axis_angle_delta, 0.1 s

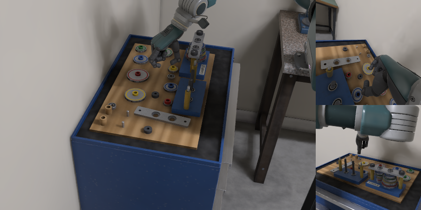R 513 -117 130, -6 7 -100, 80 60 0, 21, tips 16 21 107, 17 70 107, 6 43 74, -10 40 66, -22 39 60. Base. Camera 334 950 831, 14 -77 -62, -98 -21 3

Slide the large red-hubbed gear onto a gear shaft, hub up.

position: 2.8 -2.3 -0.5; rotation: 0.87 0.23 0.44 1.6; gripper: 1.8; thumb: 0.0 0.2 0.0; index: 0.0 -0.1 0.0; middle: 0.0 0.0 0.0; ring: 0.1 0.0 0.0; little: 0.1 0.0 0.0
base: 0.0 0.0 0.0
